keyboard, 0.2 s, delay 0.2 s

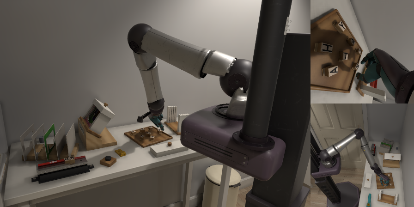R 42 488 1170, 46 85 26, -49 0 87, 19, tips 15 23 124, 15 71 126, 6 43 74, -10 40 66, -21 39 60. Base. Camera 533, 1 29 96, 100 -4 0

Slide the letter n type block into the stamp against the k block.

> f4 w4 x1
